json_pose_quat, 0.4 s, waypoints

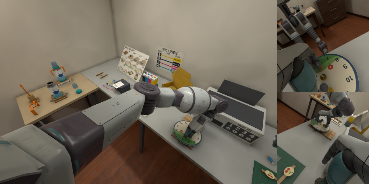R 654 -558 137, -11 4 -99, 18 98 2, 27, tips 22 25 153, 22 90 155, 9 54 93. L 624 -122 39, 3 11 -99, 94 -34 -1, 27, tips 24 -26 134, 25 -91 135, 9 -54 93. Base. Camera 151 33 718, 69 29 -66, 39 -92 0
{"right": {"position": [0.654, -0.558, 0.137], "rotation": [0.058, -0.088, -0.994, -0.013], "gripper": 0.027, "thumb": [0.022, 0.025, 0.153], "index": [0.022, 0.090, 0.155], "middle": [0.009, 0.054, 0.093]}, "left": {"position": [0.624, -0.122, 0.039], "rotation": [0.037, -0.819, -0.571, -0.047], "gripper": 0.027, "thumb": [0.024, -0.026, 0.134], "index": [0.025, -0.091, 0.135], "middle": [0.009, -0.054, 0.093]}, "base": [0.000, 0.000, 0.000]}

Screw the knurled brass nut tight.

{"right": {"position": [0.654, -0.558, 0.138], "rotation": [0.058, -0.095, -0.994, -0.014], "index": [0.022, 0.091, 0.155]}, "left": {"position": [0.624, -0.122, 0.047], "thumb": [0.024, -0.026, 0.133], "middle": [0.009, -0.055, 0.093]}}
